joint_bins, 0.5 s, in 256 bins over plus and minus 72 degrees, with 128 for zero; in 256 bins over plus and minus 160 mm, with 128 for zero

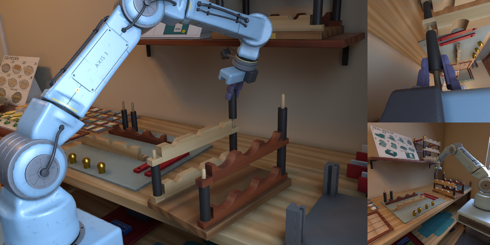R joints 6 42 -23 70 9 95 36, 651 -120 241, 6 37 -93, -99 16 0, 22. Torso joints 585. Camera -258 -655 492, 74 60 -30, 61 -79 -6

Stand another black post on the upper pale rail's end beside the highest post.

128 130 128 132 132 122 128 0 128
